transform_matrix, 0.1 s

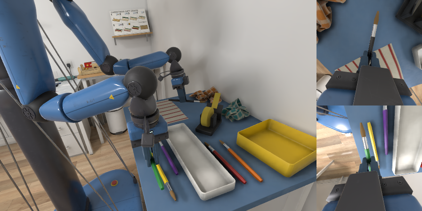R 310 -342 73, 0 0 -100, 100 5 0, 12. L 553 25 66, 14 -10 -99, -58 -82 0, 12. Base. Camera 275 -688 397, 18 89 -42, 97 -24 -10
right matrix: -0.051 0.999 -0.003 0.310 0.999 0.051 0.003 -0.342 0.004 -0.003 -1.000 0.073; gripper: 0.012
left matrix: 0.806 -0.575 0.139 0.553 -0.566 -0.818 -0.101 0.025 0.172 0.003 -0.985 0.066; gripper: 0.012
base: 0.000 0.000 0.000

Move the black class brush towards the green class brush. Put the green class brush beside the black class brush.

right matrix: -0.051 0.999 -0.002 0.313 0.999 0.051 0.005 -0.335 0.005 -0.002 -1.000 0.075; gripper: 0.007
left matrix: 0.725 -0.677 0.125 0.537 -0.667 -0.736 -0.118 0.033 0.172 0.003 -0.985 0.067; gripper: 0.007
